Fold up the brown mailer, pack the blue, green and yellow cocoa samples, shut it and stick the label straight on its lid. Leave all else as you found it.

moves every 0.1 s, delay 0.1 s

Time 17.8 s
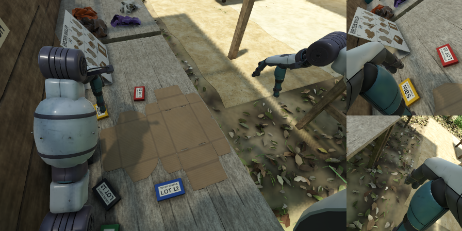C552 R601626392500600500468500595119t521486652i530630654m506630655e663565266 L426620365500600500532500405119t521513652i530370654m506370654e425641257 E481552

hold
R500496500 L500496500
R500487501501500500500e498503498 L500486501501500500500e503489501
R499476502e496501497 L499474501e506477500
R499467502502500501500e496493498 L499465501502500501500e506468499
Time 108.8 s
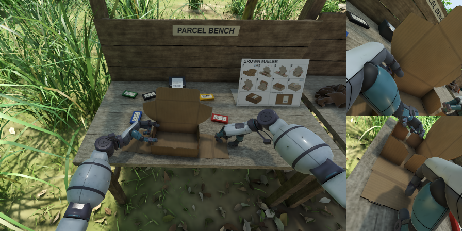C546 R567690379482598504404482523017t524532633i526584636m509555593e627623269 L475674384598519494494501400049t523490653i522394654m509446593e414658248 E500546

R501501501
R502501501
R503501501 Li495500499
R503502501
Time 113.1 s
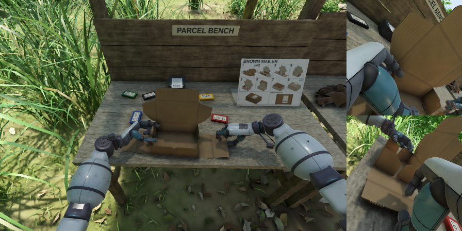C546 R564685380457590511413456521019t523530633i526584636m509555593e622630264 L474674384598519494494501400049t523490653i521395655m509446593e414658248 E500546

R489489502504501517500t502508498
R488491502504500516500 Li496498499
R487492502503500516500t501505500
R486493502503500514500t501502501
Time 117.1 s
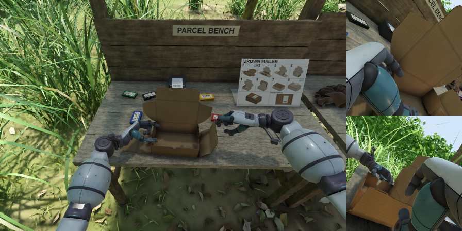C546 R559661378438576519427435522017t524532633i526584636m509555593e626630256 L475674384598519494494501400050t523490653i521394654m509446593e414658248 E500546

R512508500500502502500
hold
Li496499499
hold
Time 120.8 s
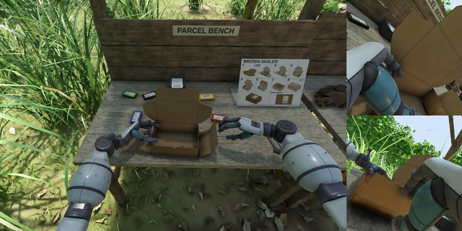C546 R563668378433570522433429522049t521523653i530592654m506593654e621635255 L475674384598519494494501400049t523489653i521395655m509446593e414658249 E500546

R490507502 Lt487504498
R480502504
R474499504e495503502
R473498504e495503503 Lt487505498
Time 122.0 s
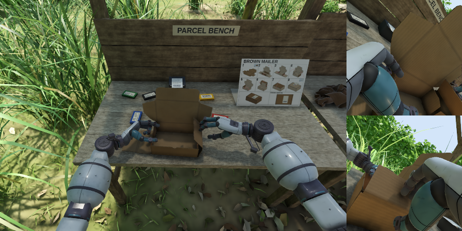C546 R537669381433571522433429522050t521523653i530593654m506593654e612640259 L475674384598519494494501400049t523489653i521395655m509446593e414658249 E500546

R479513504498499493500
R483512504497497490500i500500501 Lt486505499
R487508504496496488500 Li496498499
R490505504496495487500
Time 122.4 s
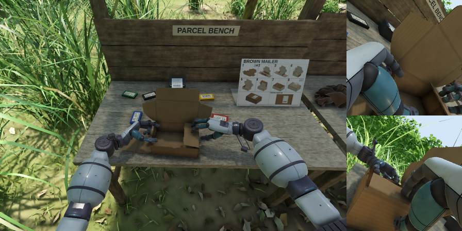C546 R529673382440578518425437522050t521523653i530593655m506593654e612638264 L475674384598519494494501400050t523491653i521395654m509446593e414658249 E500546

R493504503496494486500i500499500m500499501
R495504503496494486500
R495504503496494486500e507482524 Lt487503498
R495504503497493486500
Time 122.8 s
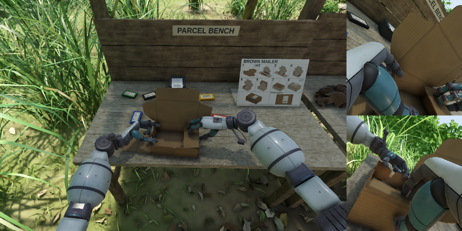C546 R527675382454588510414453518050t521523653i530593655m506594655e614632273 L475674384598519494494501400050t523491654i522395654m509446593e414658249 E500546

R496505503498494485500 Lt487502498
R495506503497495485500
R495506503497496485500
R495507503497496486500
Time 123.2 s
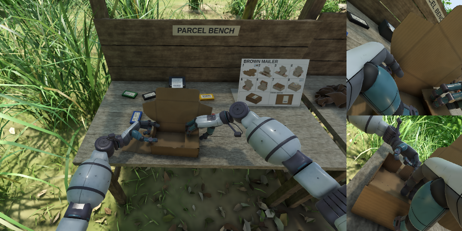C546 R526676382472596504405472513050t521523653i530593655m506593655e615626282 L475674384598519494494501400049t523489654i522395654m509446593e414658248 E500546

R496508502498498485500 Li495498500
R497509502498499486500
R498506502499500491500
Rm500499499 Li495499499
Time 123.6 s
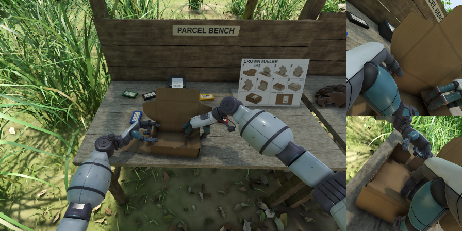C546 R526679382489599501401489510050t521523653i530593655m506593655e613623286 L475674384598519494494501400049t523489653i521394655m509446593e414658248 E500546

R500502502500500499500
Lt486505498
Li495499499
Ri500500499
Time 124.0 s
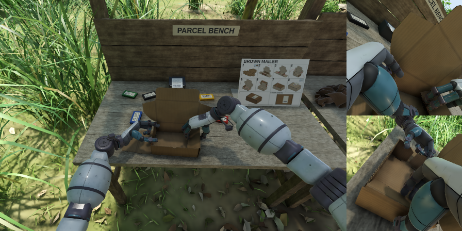C546 R525679382493600502401493510050t522523653i530593655m506593654e613622287 L475674384598519494494501400049t523489653i521395655m509446593e414658248 E500546

R501504501t500503500i500495499m500500501
R504508502499500498500t500500501i500494499
R505511502499500497500t500499500i500499500
R504512502499499496500t500505499i500498499m500498499
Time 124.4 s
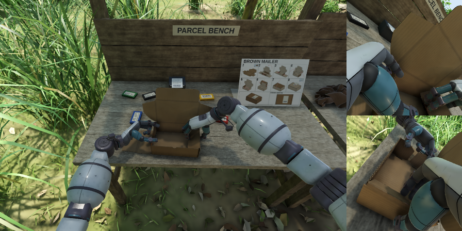C546 R526680382494600501401494510048t522524653i530591654m506593655e613622287 L475674384598519494494501400049t523489653i521395655m509446593e414658248 E500546

R503512502499500496500i500498500 Lt487505497
R502511502499500496500t500507499i500497500m500497499
R503509501t500503500
R503507501t500502500i500497500m500498500
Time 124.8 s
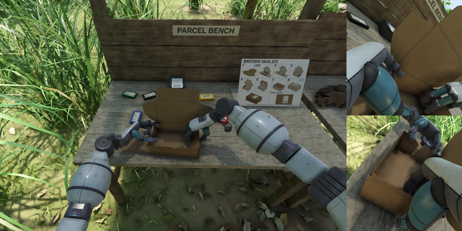C546 R528684382499600500401499510040t522530652i530589654m506591654e612622289 L475674384598519494494501400048t523488652i521395655m509446593e414658248 E500546

R503506501t500502500i500497500m500498500 Li496498499
R503505501 Lt486507499
R504504501500500499500t500502500i500497500m500498500
R504504501
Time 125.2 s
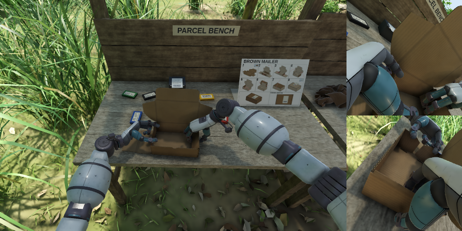C546 R529685382499600500401499510037t522531652i530589655m506590654e612622288 L475674384598519494494501400050t523491653i521395655m509446593e414658248 E500546

R504503501t500502500i500496499 Lt486505498
R504503501t500503500i500495499
R504503501t500503499i500494499m500497499
R504503501t500504499 Lt486504498i496497499
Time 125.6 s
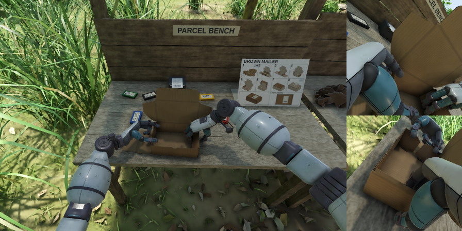C546 R530685382500600500401500510035t522534652i530589654m506590654e613622288 L475674384598519494494501400050t523491653i521395655m509446593e414658248 E500546

Rt500505499i500491499m500495499
R504502501t500505499m500495499 Lt486503498
Rt500505499i500490498m500494499
Rt500505499i500489498m500494499
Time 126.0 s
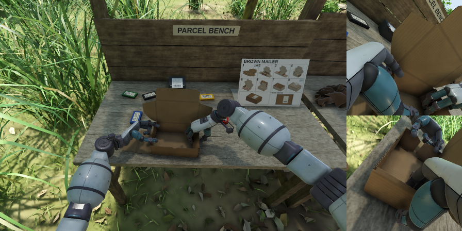C546 R530686381500600500401500510028t522540651i530588655m506588654e613622287 L475674384598519494494501400050t523491653i521395654m509446593e414658248 E500546

Rt500505499i500488498m500493499
R503502502t500505499i500488497
Rt500505499i500488497m500493498 Lt486503498
Rt500505499i500487497m500493498
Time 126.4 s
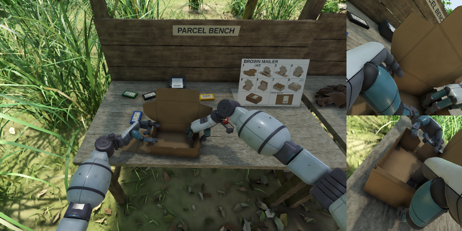C546 R530686381500600500401500510019t522545650i530584654m506585654e613622288 L475674384598519494494501400050t523491653i521395654m509446593e414658248 E500546

Rt501505499i500487497m500493498
Rt501506499i500487497 Lt486503498
Rt501507498i499486496m501493498 Lt486502498i496496499
Rt501508497i499485496m501492498 Li496496500
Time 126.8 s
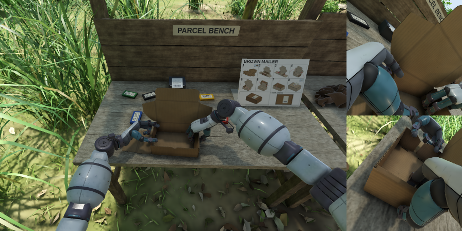C546 R530686381500600500401500510015t523547650i530582654m506583654e613622288 L475674384598519494494501400049t523490653i521395654m509446593e414658248 E500546

R502501502t501508497i499485496
Rt501509497i500485496m500492498
Rt501510497i500484496 Lt486503499
Rt501511497m500492498
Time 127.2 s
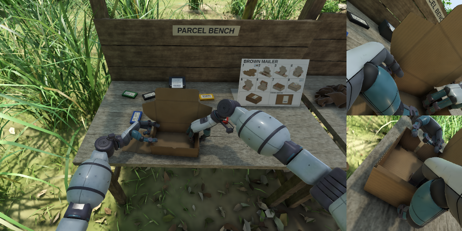C546 R530686382500600500400500510012t523548649i530580654m506581654e613622288 L475674384598519494494501400049t523490653i521394655m509446593e414658248 E500546

R501501502t501513496i499483495 Li496498499
Rt501514495i499482494m500491497
Rt501516495i499481494m500490497
Rt502516494
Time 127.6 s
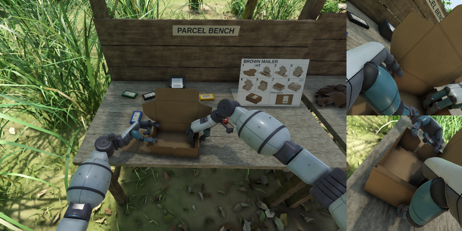C546 R530686382500600500401500510010t522549650i529579654m506580654e613622288 L475674384598519494494501400050t523490654i521394655m509446593e414658248 E500546

Rt502517494i500481494
Rt502519493i500480493m501489496
Rt502519492i500480493 Li496498498
Rt502520492m501490496
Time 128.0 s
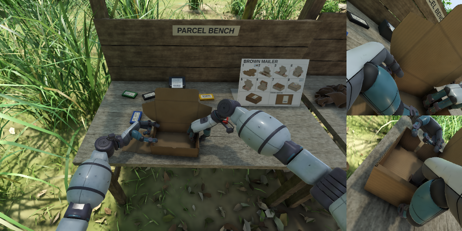C546 R531686382500600500401500510006t522551650i530576654m506577654e613622288 L475674384598519494494501400050t523490654i521394655m509446593e414658248 E500546

Rt502520491i499479492m500490496 Lt486501498
hold
hold
R499501502 Li496497500
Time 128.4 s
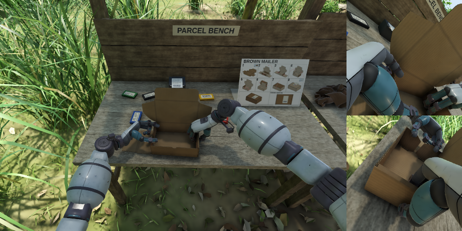C546 R531686382500600500401500510004t522551649i529575654m505576654e613622288 L475674384598519494494501400048t523489653i522395654m509446593e414658248 E500546

L500499501
L500495499
L501491498
L501489497t496501499i500501500
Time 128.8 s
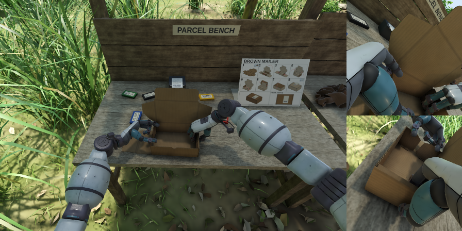C546 R531685381500600500400500510004t522552649i529575654m505576654e613621286 L475671382598519494494499400051t512491652i520392654m509446593e413658246 E500546

L500483495t500501499i501502500
L499480492t508499501
L503483491503502502500t510499501
L511490492509506507500
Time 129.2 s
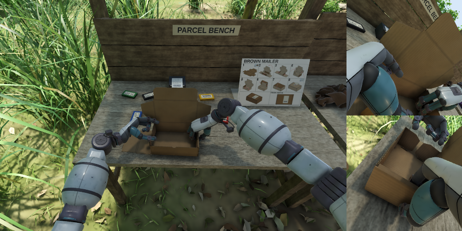C546 R531685381500600500400500510003t522552649i529575654m505576654e613621287 L475663380598519494493501400051t517491652i521394654m509446593e411658245 E500546

L519496492515511511500t505499501
L525497492519514514500
L527497491520515516500i501501500
L527497490521515517500
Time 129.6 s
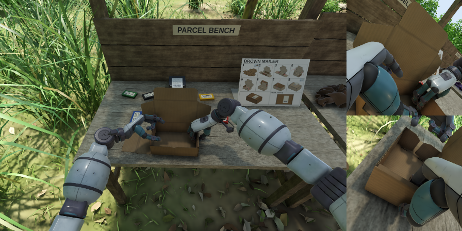C546 R531685381500600500400500510003t522552649i529575654m505576654e613621287 L484662377591539485474523406050t521490653i521394654m509446593e410656250 E500546

L526497489521516517500
L527496488521516517500
L528496489521516517500
Rt503518493m501490496 L529497489521515517500
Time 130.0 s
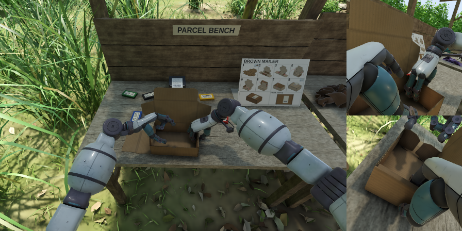C546 R531685381500600500400500510003t522552649i529575654m505576654e613622287 L494661372575564483448540424049t521490653i522395654m509446593e408654257 E500546

L529496488521515517500
L528496487521515517500
L528496488521516517500
L528497487521516517500
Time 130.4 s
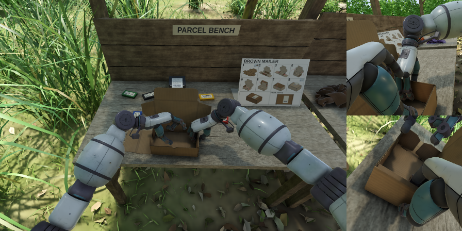C546 R531685381500600500400500510004t522552649i529575654m506576654e613622287 L504660368554584492425544451049t521490653i522395654m509446593e406651264 E500546

L529496487521516517500
L529497487521515516500
L529497486521515516500
L528498486521515517500
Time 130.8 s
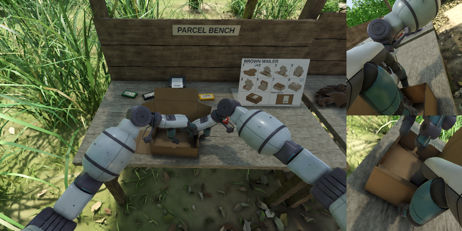C546 R531685381500600500400500510004t522552649i529575654m506576654e613622287 L515659363533594510408534481049t521490653i522395654m509446593e406647271 E500546

L528497486521515517500
L528498486520515516500
L523503490517513514500
L516508498512509509500
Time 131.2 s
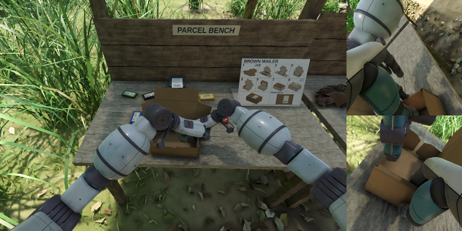C546 R530686381500600500400500510004t522552649i529575654m506576654e613622287 L525658359516593532401514508049t521490653i522395654m509446593e409644279 E500546

L509510503506505505500
hold
hold
L499501500
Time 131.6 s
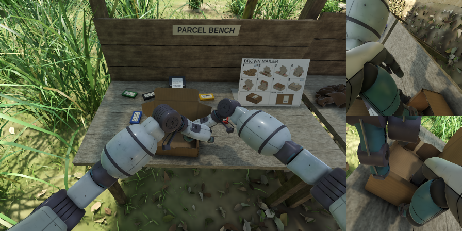C546 R531686381500600500400500510004t522552649i529575654m506576654e613622287 L527661360513592536401509513049t521490653i522395654m509446593e410643281 E500546

hold
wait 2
L500500500
L500498500
hold
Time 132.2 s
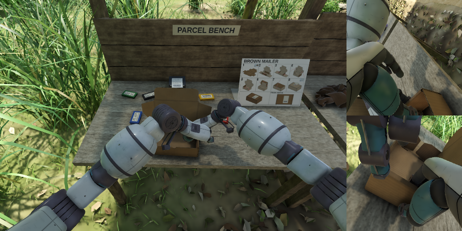C546 R531686381500600500401500510004t522552649i529575654m506576654e613622287 L527660360513592536401509513049t521490653i522395654m509446593e410643281 E500546

hold
hold
Lt501499500i500498500
Lt526485501i501485499m499499512
Lt558457490i506459490m497479546
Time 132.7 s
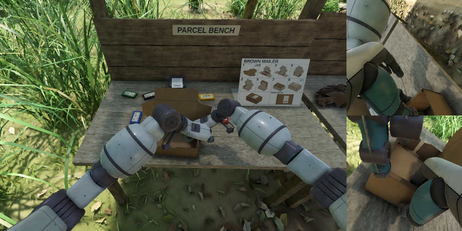C546 R531686381500600500401500510004t522552649i529575654m506576654e613622287 L527660360513592536401509513049t526488654i522391654m509446595e410643281 E500546

Lt568428469i509445478m496420560
Lt541411448i511447469m498378530
Lt503420445i511468477m500385488
Lt482449464i508485487
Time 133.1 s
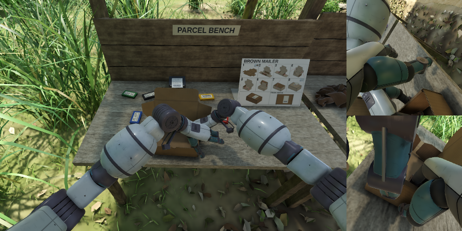C546 R531686381500600500401500510004t522552649i529575654m506576654e613622287 L527660360513592536401509513045t595397607i533330626m505333646e410643281 E500546

Lt486479484i504499499m501487490
Lt492498502i500536521m501519513
Lt496515516i495595514m501582525
Lt488529527i493616469m501624484
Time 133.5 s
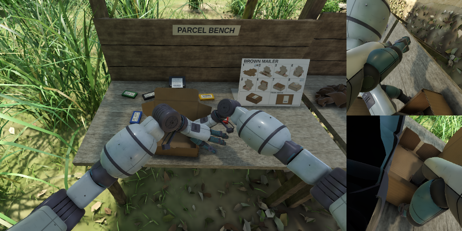C546 R531686381500600500401500510004t522552649i529575654m506576654e613622287 L527660360513592536401509513020t579377594i537345637m506328641e410643281 E500546

Lt473539528i494583438m501610442
Lt473532522i497531442m501557427
Lt479518509
Lt492506501i500500493
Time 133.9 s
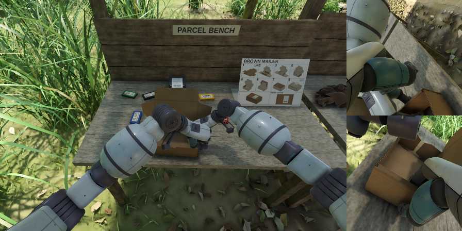C546 R531686381500600500401500510004t522552649i529575654m506576654e613622287 L527660360513592536401509513000t550417627i530448582m508450585e410643281 E500546

Lt498503499i500500498m500500495
L501503502t502502501
L501512509t499502501
L501521515t499500499
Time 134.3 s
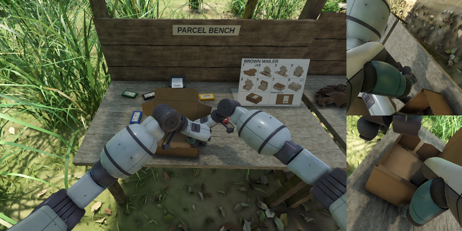C546 R531686381500600500401500510004t522552649i529575654m506576654e613622287 L527661361513592536401509513000t549420627i530447580m508450580e411643281 E500546

L500525518t498500499e507503500
L500524515t497499499e507503499
L500520509e505503497
L500516504
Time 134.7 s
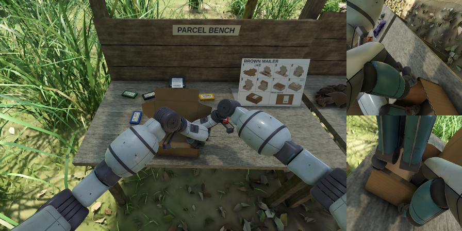C546 R531686381500600500401500510004t522552649i529575654m506576654e613622286 L527671367513592536401509513000t548421626i530447580m508450580e413644281 E500546

L500513501
L499511500
hold
hold
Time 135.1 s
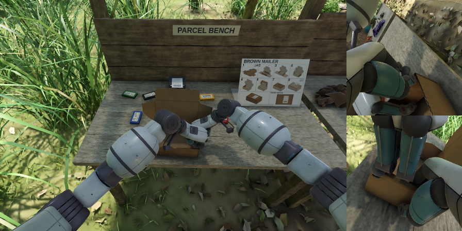C546 R531686382500600500401500510004t522551650i529575654m506576654e613622287 L527674368514592536401510513000t547419624i529447580m508450580e414645281 E500546

Lt498501502
Lt498501503
Rt502517493 Lt498502503
Rt502511496i501484494m500492496 L500508500
Rt501507498i501487495m500494497 L499511500t498502504
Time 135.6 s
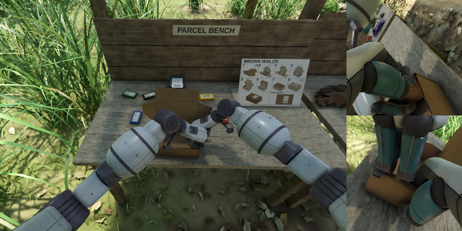C546 R531686381500600500401500510004t522551650i529575654m506576654e613622287 L527674368514593535401510513000t547419624i529447580m508450580e414645281 E500546

Rt501504499i501489496m500495497 L499513500i500499500
Rt501502500i500492497m500496498 L498515500t498503505
Rt501502500i500494498m500498499 L498517500t498504505
Rt501504499 L498518500t498505506
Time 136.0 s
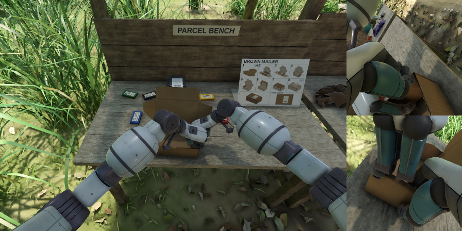C546 R531686382500600500401500510006t521548651i530574654m505575653e613622287 L527675369515593534401511512000t546418623i529445579m508450580e414645281 E500546

L499519500
L499519500t499506507i500500499
Rt502504499i500495499 Lt499507508i500499500
Li500499499
